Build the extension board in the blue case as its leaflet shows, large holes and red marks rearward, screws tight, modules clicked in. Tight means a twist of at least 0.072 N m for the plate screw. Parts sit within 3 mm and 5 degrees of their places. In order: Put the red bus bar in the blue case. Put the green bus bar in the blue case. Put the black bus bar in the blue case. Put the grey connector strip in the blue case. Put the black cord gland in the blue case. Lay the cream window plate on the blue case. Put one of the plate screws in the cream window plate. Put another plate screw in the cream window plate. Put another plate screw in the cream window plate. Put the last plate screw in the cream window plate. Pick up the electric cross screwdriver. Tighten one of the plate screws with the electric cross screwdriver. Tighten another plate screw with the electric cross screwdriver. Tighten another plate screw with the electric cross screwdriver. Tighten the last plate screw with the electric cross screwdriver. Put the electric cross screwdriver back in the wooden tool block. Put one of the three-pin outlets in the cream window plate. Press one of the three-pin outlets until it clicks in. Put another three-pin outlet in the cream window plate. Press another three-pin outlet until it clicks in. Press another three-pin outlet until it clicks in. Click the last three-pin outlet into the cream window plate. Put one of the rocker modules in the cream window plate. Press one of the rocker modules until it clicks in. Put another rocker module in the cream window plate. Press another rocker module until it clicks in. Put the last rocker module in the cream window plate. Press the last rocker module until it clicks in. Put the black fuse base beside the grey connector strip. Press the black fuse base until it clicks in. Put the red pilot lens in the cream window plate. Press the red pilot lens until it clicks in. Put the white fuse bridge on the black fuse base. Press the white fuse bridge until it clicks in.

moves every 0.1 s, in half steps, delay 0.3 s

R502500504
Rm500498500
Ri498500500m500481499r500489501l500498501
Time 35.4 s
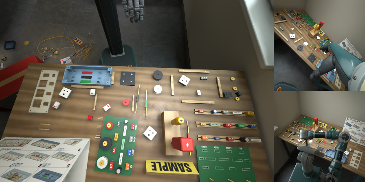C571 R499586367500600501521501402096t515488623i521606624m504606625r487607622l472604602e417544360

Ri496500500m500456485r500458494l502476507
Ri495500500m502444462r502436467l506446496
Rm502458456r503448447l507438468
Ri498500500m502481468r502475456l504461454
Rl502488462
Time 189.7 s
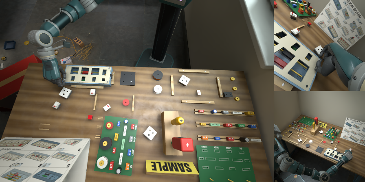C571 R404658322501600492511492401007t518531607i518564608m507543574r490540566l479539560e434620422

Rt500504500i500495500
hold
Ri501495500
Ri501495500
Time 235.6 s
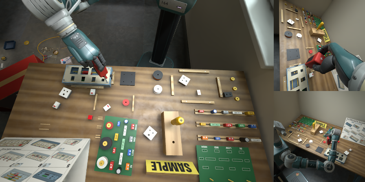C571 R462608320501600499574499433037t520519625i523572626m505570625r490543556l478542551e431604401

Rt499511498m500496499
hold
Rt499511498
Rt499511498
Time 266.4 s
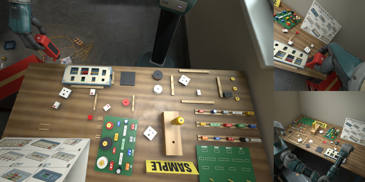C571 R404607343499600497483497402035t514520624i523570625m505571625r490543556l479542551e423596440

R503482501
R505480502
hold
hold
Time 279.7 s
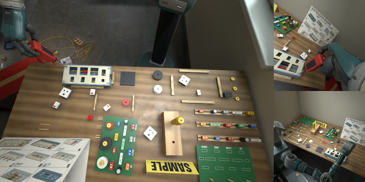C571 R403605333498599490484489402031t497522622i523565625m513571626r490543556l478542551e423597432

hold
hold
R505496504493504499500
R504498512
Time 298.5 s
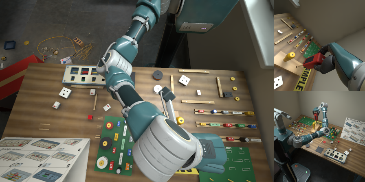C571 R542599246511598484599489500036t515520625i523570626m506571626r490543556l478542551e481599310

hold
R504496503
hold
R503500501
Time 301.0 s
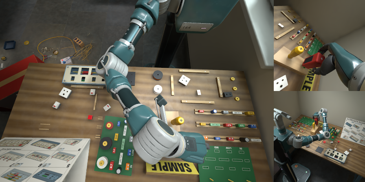C571 R542616246511598483599488498063t515508624i523586626m506585625r490540565l478539559e478608314

R502488504
R502474504
R504456503
R503446501
R503452501
R504464503
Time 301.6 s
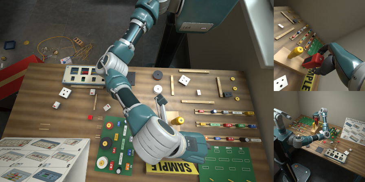C571 R541613246511598483599488498063t515508624i523586626m506585625r490540566l478539560e478606313

R504480503
hold
hold
hold
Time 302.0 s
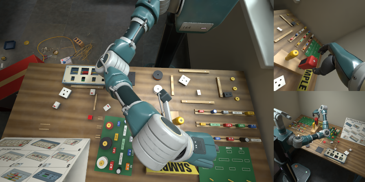C571 R542604246511598483599488498063t515508624i523586626m506585625r490540566l478539560e479601311

Rt499498500i499503500m500495499
Rt500492501i497510501m499479490
Rt500485500i494516499m499465472
Rt500483499i494516498m500466457
Rt500488498i495510497m500480465
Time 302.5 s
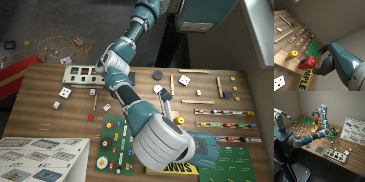C571 R542604246511598483599488498063t515505625i522590626m506578623r490540566l478539560e479601311

Ri498505498m500493479
Ri498501499m501498493
Rm501500495
hold
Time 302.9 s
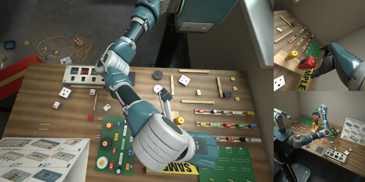C571 R542604246511598483599488498071t515489623i516605624m505544580r490540566l478539560e479601311

hold
R507500519501494502500t500508501i500489502
R514500540502488504500t500514501i500484502
R526502568501478506500t500515501i500483502
R532504589502470508500t500513500i500488500
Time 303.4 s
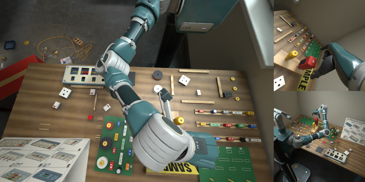C571 R542604246511598483599489498071t515488623i515605623m506544575r490540566l478539560e479601311

R540512603503464510500t500506500i500495500e491514509
R541518611505462509500i500499500e493514508
R541526614505460509500t500509500i500494500m500499499r500500499l501500499
R541532614505460509500t500503500i500499500r500499500l501500500
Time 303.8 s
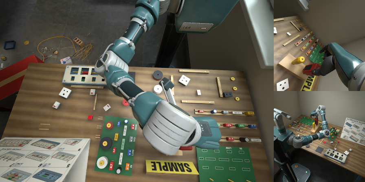C571 R547605261509599486599493516044t515506624i515585625m506544575r490540566l478539560e478604313

R541538611506462508500t500505500i500495500m500500499r500500499
R541546610506462508500t500498500i500502500m500500501r500500501
R538556604505464506500m500500501
R537566598505466506500
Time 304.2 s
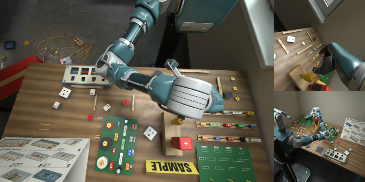C571 R554611285506599490591499542036t515511624i515582625m506543574r490540566l479539559e478609314

R535578590507468505500
R530588581506470504500
R526596572504474503500
R524600564504478503500
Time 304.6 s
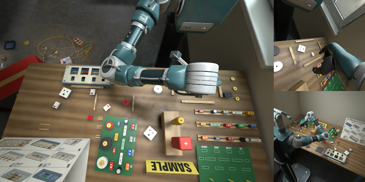C571 R562625308502600496575501566039t515510624i515584625m506543575r490540566l479539560e482618315

R522594556504482503500
R518584549504484503500
R512566532501490502500
R506548515500494500500
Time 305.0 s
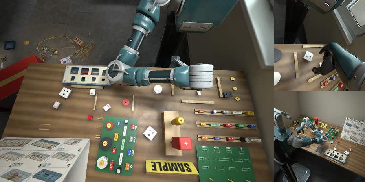C571 R567643320501600499564500577039t515510624i515584625m506543575r490540566l479539560e484630320

R503524505500498500500
hold
R503500501
hold
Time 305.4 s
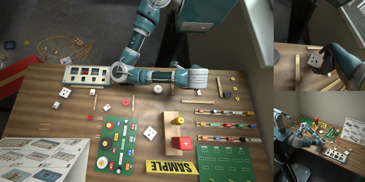C571 R568656326500600500559500581039t515510624i515584625m506543575r490540566l479539560e485635324

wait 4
R499508503
R497516504
R497520504
R499520503
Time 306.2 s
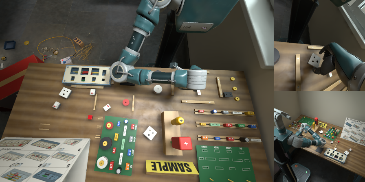C571 R568657326500600500559500581039t515510624i515584625m506543575r490540566l479539560e484635324

hold
R502504504
hold
Rt500505500i500495500
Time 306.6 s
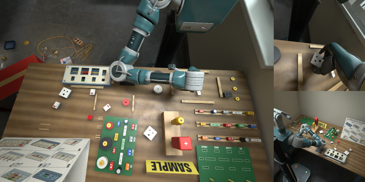C571 R568661326500600500559500581039t515510624i515584625m506543575r490540566l479539560e483637326

hold
Ri500495500
Rt500504500i500495500
Ri500495500
R503500501t500504500i500495500
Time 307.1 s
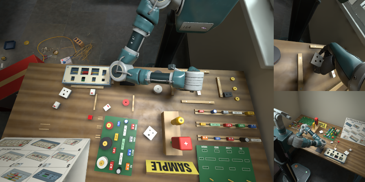C571 R568661326500600500559500581032t515514624i515578625m506543575r490540566l479539560e483637326

Rt500503500m500500499r500500499
Rt501510499i501490499m500500497r500500497l500500498
Rt501516497i502484497
Rt501517497i502483497m500500497r500500497l500500497
Rt501519497i502481496m500500497r500500497
Rm500500497r500500497l501501498
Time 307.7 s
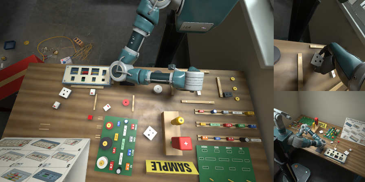C571 R568661326500600500559500581028t515516624i515575626m506543572r490540564l479539558e484637326

Rm500500497r500500497l501501498
Rm500500497r500500497l501501498
hold
R501490502m500500497r500501497l500500498
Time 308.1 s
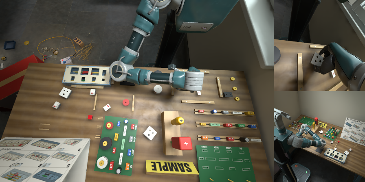C571 R568661326500600500559500581028t515517624i515575626m506543569r490540561l479540555e484637326

R501474502
R503464501m500500497l500500498
R504466503
R503468501m500501498r499501499l500501499
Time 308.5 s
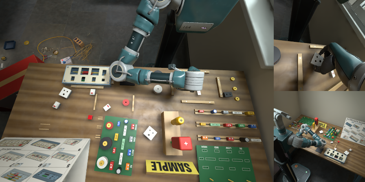C571 R568657326500600500559500581028t515517624i515575626m506543565r491541558l479540553e484636325

R501466502
R501472502
R502484504m500501500r500501499l500501499
hold
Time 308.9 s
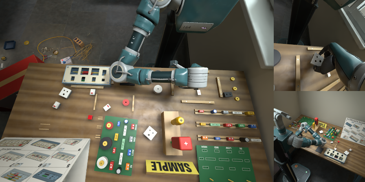C571 R568651326500600500559500581028t515517624i515575626m506544563r490542557l479541552e485633322

hold
R503500501
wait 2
R503500501
hold
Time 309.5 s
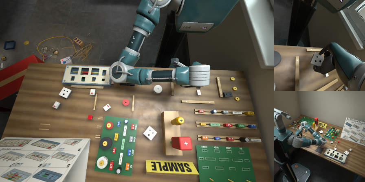C571 R568649326500600500559500581029t515517624i515575626m506545563r490542556l478542551e485632322

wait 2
B498497500
B494490500
B488480500
R497500504 B481469500
B475460499
B471452499
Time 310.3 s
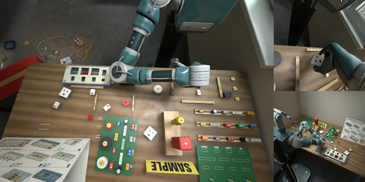C571 R565649328500600500559500581029t515517624i515575626m506545563r490542556l478542551e481632324

B468448499
B467445500
B467445500
B468447499
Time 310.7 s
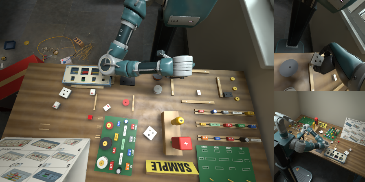C571 R549649339500600500559500581029t515517624i515575626m506545563r490542556l478542551e463632337

B471452499
B475458499
B480466500
B485476500
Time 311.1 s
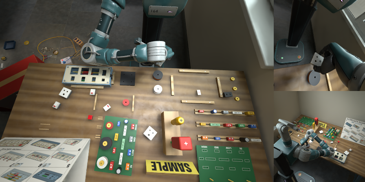C571 R524649356500600500559500581029t515517624i515575626m506545563r490542556l478542551e441632352

B491487500
hold
hold
hold
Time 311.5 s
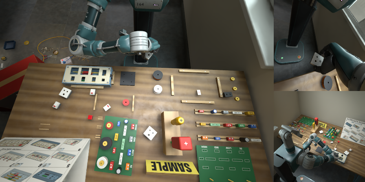C571 R513649363500600500559500581029t515517624i515575626m506545563r490542556l478542551e431632359

hold
hold
hold
hold
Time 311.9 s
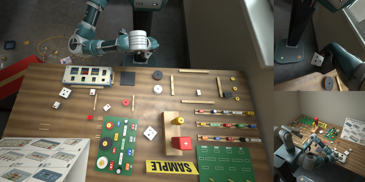C571 R514650363500600500559500581029t515517624i515575626m506545563r490542556l478542551e431632359

hold
R485496497500506500500
R465492489500516500500
R435490479500526500500
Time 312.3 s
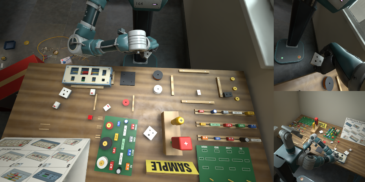C571 R514649363500600500559500580029t515517624i515575626m506545563r490542556l478542551e431632359

R413488471500534500500
R396486464500542500500
R390486462500546500500
R387490459498546501500
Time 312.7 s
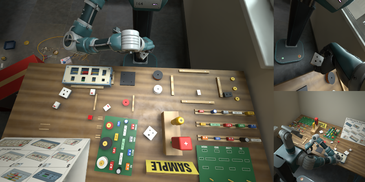C571 R504648360500600500570500572029t515517624i515575626m506545563r490542556l478542551e417629367

R385494460498546501500
R385494460501546502500
R386494462501546502500
R390496460500546500500
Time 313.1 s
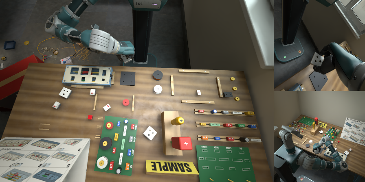C571 R480646351501600500589500545029t515517624i515575626m506545563r490542556l478542551e398620387

R393498463498544501500
R410500470498536501500
R432502477498528501500
R460514487500518500500
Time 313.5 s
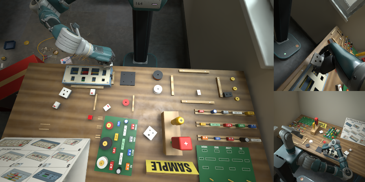C571 R456645343501600500599499513029t515517624i515575626m506545563r490542556l478542551e388608404

R481524494501510502500
R495520498
R500506500
R502498504498500501500
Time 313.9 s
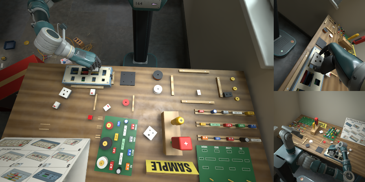C571 R443648338501600500600499495029t515517624i515575626m506545563r490542556l478542551e386603409

R502498504
hold
hold
hold
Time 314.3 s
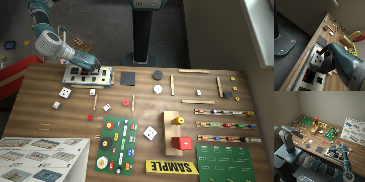C571 R443648338500600499600500494029t515517624i515575626m506545563r490542556l478542551e386603410

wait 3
R504506495500498500500
R505512493
R504518494501498502500
R502516499e501502497
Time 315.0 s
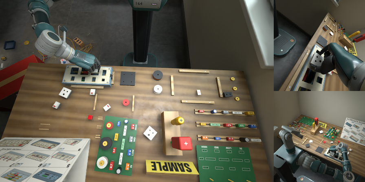C571 R443649338500600499600500495029t515517624i515575626m506545563r490542556l478542551e386604409

R503510501e499494498
Re498494501
hold
hold
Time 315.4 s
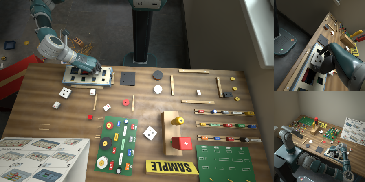C571 R443652337499600500600501495029t515517624i515575626m506545563r490542556l478542551e386605408

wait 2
R502506504
R501512502t500514498i502486498
R501510502t500505499i501495499
Rt500499500i500501500
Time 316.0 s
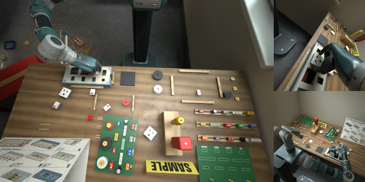C571 R443652337499600500600501495029t515517624i515575626m506545563r490542556l478542551e386605408

Rt500499500
Rt500498500i499502500
Rt500498500i500503500
Rt500496500i500506500m500499502r500499502l500499501
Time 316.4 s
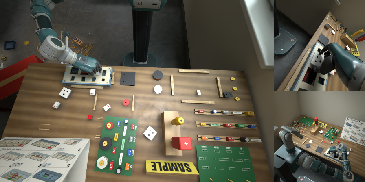C571 R443654337500600500600500496031t515515624i515576625m506545563r490542556l478542551e386605408

Rt500498500m500499505r500497503
Rt500499500i500506500m500498507r500498506l501498505
Rt500501500m500499507l500499503
Rm500500506l501499506
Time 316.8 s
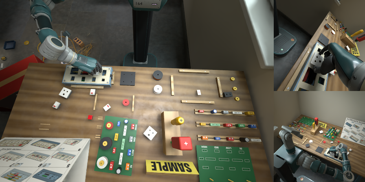C571 R443654337500600500600500495035t515512624i515579625m506545564r490542557l478542551e386605408

R503500501500500500500r500500502l500499504
Rr500500502l501499504
Ri500501500m500500501r500500502l500500502
Ri501500500r500500502
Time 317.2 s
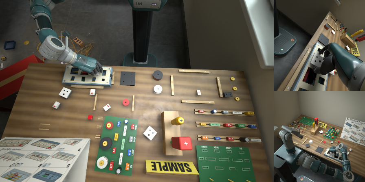C571 R443654337500600500600500495036t515512624i515582625m506543572r490540562l478540556e386605408

Rr500500502
Ri500499500
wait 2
R502498504i500499500
R501486502i500498500
R505476502
R518476500i500499500
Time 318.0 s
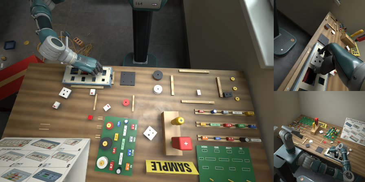C571 R443654337500600500600500496036t515512624i515582625m506544574r490540566l478539559e386605408

R531486500
R540494500
R540500500
R528512501
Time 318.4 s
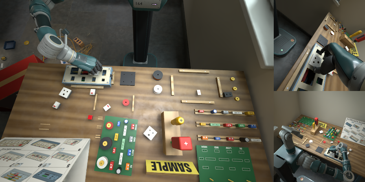C571 R445650337500600500600500495035t515512624i515581625m506544574r490540566l478539559e387606406

R513524504
R505530506
R503534505t500501500
R502534504
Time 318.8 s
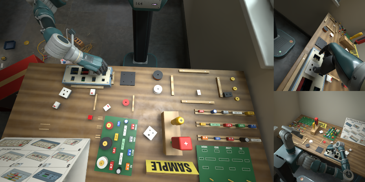C571 R451652336499600500600501496035t515512624i515581625m506544574r490540566l478539559e388609404

Rt502503501
hold
Rt503504501
Rt504504501
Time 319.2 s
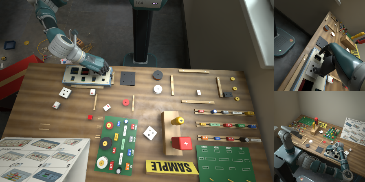C571 R452653337497600499600503495037t513511624i515581625m506544574r490540566l478539559e388609404

hold
R499528503
R501516502
R499502503t505504502
R492496502
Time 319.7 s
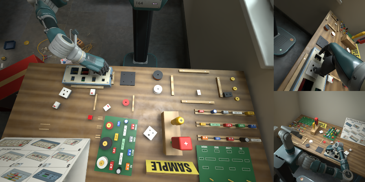C571 R452653337496600499600504495035t513512624i515581625m506544574r490540566l478539559e388609404

R481494503t505502501i500501500
R466496504
R458500501t500498500
R469508500501502497500t497497499
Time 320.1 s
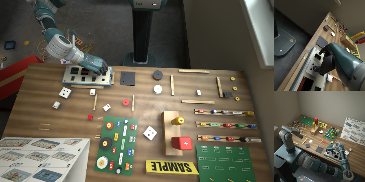C571 R450652337498600500600502496031t517516625i515581625m506544574r490540566l478539559e388608405

R487518500
R498514501500500500500
hold
hold
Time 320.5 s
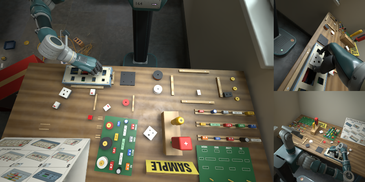C571 R443654337500600501600500495034t516513625i515581625m506544574r490540566l478539559e387606408

Rt499503500i500497500
Rt500505500i500495500
Rt500505500
Rt500505500i500495500
Rt500499500i500495500
Rt500499500i500499500
